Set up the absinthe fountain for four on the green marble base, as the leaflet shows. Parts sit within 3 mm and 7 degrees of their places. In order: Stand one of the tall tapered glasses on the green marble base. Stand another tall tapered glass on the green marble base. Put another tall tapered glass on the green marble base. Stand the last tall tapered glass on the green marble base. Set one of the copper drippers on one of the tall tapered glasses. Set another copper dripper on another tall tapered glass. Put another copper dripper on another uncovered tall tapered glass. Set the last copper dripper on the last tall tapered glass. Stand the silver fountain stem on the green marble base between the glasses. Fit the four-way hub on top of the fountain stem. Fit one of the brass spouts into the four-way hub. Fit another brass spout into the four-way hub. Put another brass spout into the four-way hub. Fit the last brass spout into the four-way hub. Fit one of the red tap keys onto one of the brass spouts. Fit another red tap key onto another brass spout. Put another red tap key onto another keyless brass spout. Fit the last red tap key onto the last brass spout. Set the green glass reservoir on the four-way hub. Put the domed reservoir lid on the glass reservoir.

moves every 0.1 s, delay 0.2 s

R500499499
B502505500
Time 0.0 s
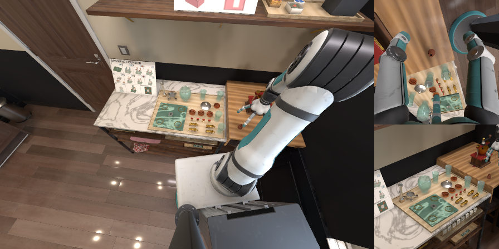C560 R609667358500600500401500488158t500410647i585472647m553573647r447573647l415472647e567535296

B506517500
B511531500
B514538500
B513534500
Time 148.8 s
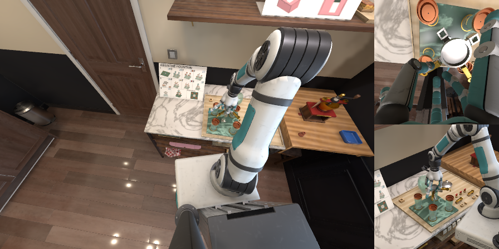C560 R572671378498600499552501415025t500479647i613464629m512517647r488516646l387464629e556537306

R544494488500516500500
R547500487500517499500
R545503487500518499500
R543506487500518499500
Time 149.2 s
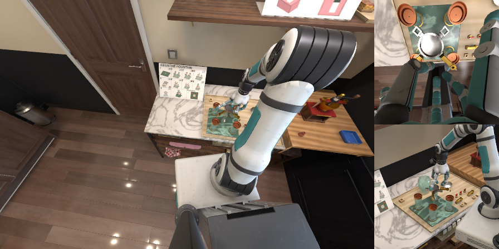C560 R588666374498600500534500406025t500479647i613464629m512517647r488516646l387464629e562537302

R543509487500518499500
R544513488500517499500
R544519487500517499500
R540527488500515499500
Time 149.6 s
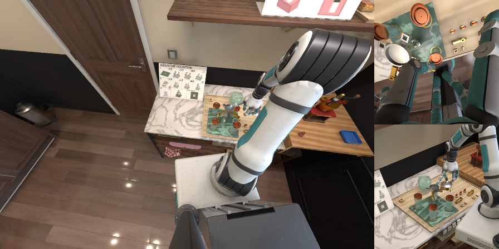C560 R607669369499600500507500400025t500479647i613464629m512517647r488516646l387464629e570539304

R534535490500511499500
R524543492500507499500
R514548495
R506550497
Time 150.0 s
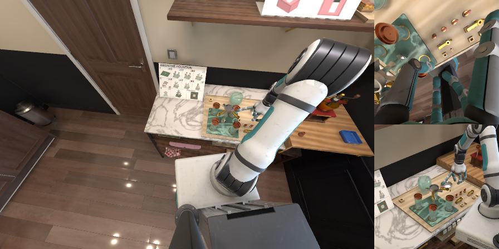C560 R623683364499600500487500401025t500479647i613464629m512517647r488516646l387464629e582548310

R501550498
R499546499
R499539499
R499529499
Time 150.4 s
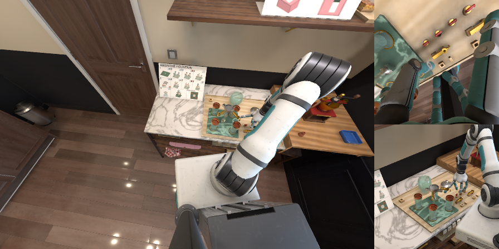C560 R626702363499600500486500401025t500479647i613464629m512517647r488516646l387464629e588557317

R499517499
R499508499
R499503498
hold
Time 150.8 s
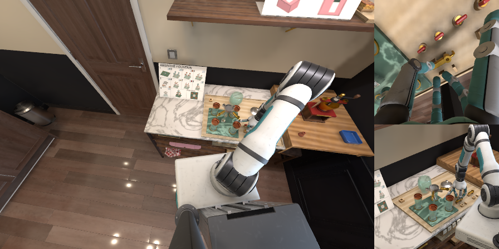C560 R626716363500600500486500401025t500479647i613464629m512517647r488516646l387464629e593567322

hold
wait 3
R499498499
R498498499
hold
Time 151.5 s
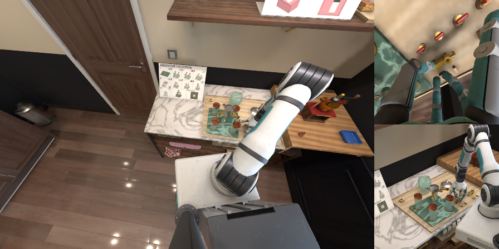C560 R626717363500600500486500401025t500479647i613464629m512517647r488516646l387464629e593567322

hold
hold
R500507499
R500514499500501500500
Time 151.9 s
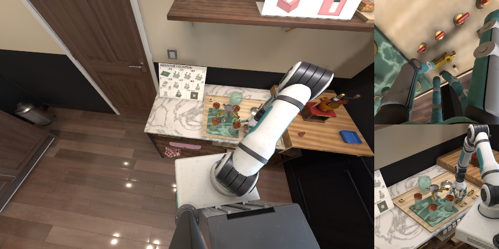C560 R626716363500600500486500401025t500479647i613464629m512517647r488516646l387464629e593566322

R499515498
R499511499
R500505499
hold
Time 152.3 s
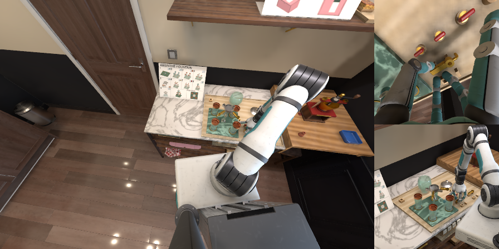C560 R625722363500600500485500401025t500479647i613464629m512517647r488516646l387464629e594571324

hold
R499499499t500502500m499498500r501499501
Rt500506500m497495500r502497501
Rr503496500
Rt500506499m496495499r504495499
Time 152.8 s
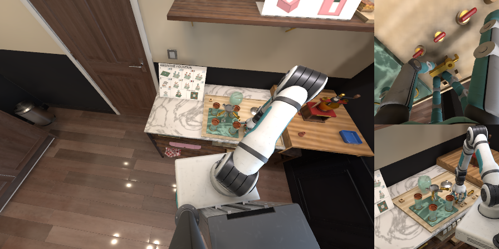C560 R626723363500600500485500401024t500480647i613464629m512516647r488516647l387464629e594571325

Rt500506499m496495499r504495499
Rt500501500m499499500r503495500
Rt500506497i499500501m497495497r503495497l501500501
Rt500513492i496501503m494490493r505491493l506502505
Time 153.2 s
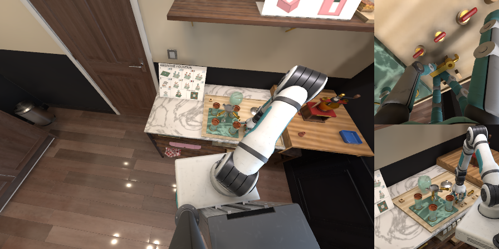C560 R626723363500600500485500401014t500486647i613464629m508512647r492513647l387464629e594571325

Rt500519488i493502506m491486490r508488490
Rm492487491r507488491l506502505
Ri494502505l506502505
Ri494502505l506502505
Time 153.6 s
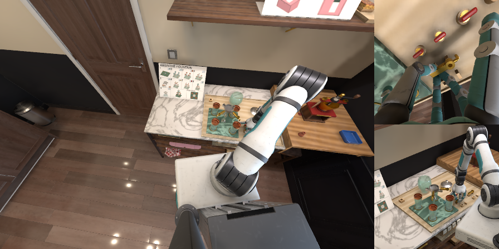C560 R626723363500600500485500401011t500487646i608465633m507511646r493511646l392465633e594571325

Ri494502505l506502504
R499498499i494502504l506502504
R499493499m494487492l507502504
R500486499r506487492l507502504
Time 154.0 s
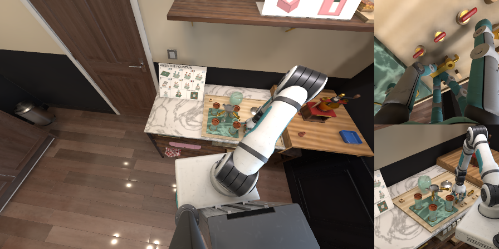C560 R626723363500600500485500401010t500487646i602467638m507511646r493511646l399467639e594571325

R500477499i496501502m494486492l507502504
R499468499i495501503l507502504
R499457499
R499448499i496501502
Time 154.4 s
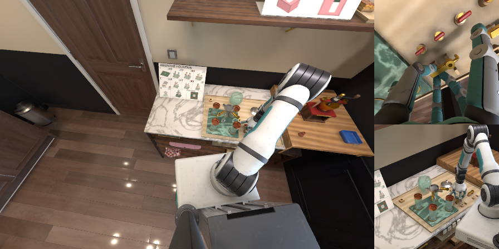C560 R626716363500600500485500401010t500487646i597469641m507511646r493511646l406470643e592565321

R500444499
R500444499500499500500
R499444499499495500500i498501501r505487492
R499444500499490500500
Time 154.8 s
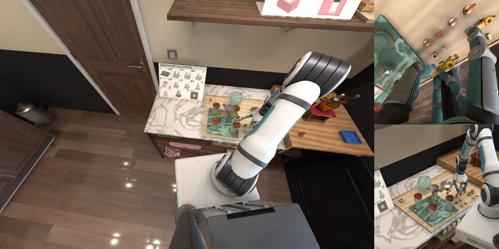C560 R626694363500600501485501401010t500487646i592470644m507511646r493511646l410471645e584550312

R497446502500480500500
R492450504500471501500
R485459509500467501500i498501501m495486491
R478469514500466500500
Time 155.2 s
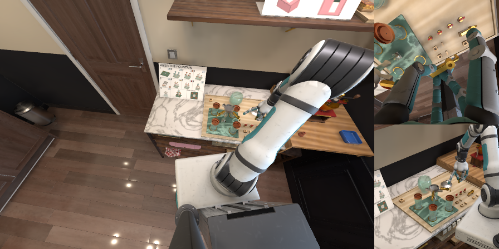C560 R625670364500600500508500400010t500487646i591470645m507511646r493511646l410471645e575541302

R473480517500465500500
R471488519500465501500
R470496520500466501500
R470501519500466500500m496486492r504487493
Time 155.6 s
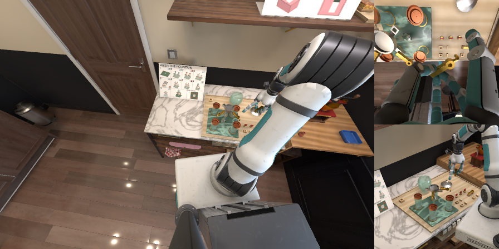C560 R615658370500600500557500418010t500487646i589471645m507511646r493511646l410471645e569538301

R471504518500466500500
R471505518500466501500
R471506519501465501500
R470507519501465501500
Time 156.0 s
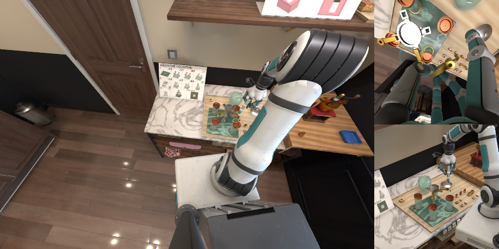C560 R602659379500600499590500456010t500487646i589471645m507511646r493511646l410471645e565539305

R469508519501466501500
R468509521501466501500
R466510523501466500500
R465513522501468500500
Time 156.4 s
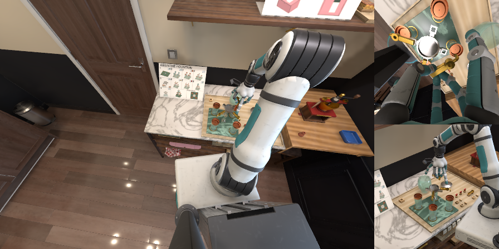C560 R589663388499600500600501507010t500487646i589471645m507511646r493511646l410471645e562541311

R470516519501474501500
R478517513500482501500m497485493r503486493
R489515506500490500500
R497512501
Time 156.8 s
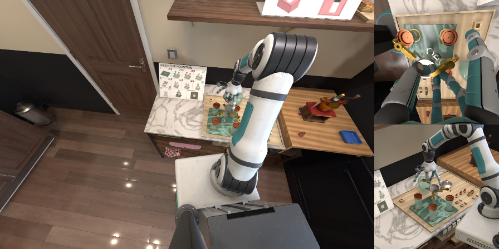C560 R575670398499600500587501549010t500487646i589471645m507511646r493511646l410471645e558546319

R501506499
hold
hold
hold
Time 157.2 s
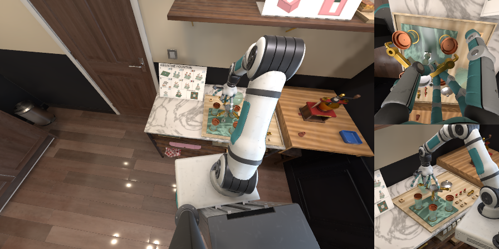C560 R574674399499600500584501554010t500486647i589471645m508510647r493511646l410471645e558548321

hold
hold
R501499499
hold
hold
R501499499t500518488m497485491
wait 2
R501501498502501501500
